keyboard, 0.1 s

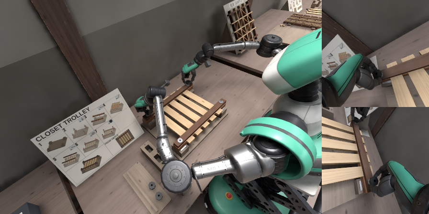R 111 625 782, 0 100 0, -100 0 -2, 13, tips 13 27 124, 15 65 125, 6 44 71, -10 40 63, -21 39 57. L -139 624 551, 0 100 -2, 81 -1 -58, 13, tips 16 -26 124, 15 -66 125, 6 -43 70, -10 -40 62, -21 -40 56. Base. Camera 758, -7 73 68, 99 10 0

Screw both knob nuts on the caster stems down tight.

R> e11 x13 ring 0 0 -1 L> e11 x13 middle 0 0 -2 ring 0 0 -1
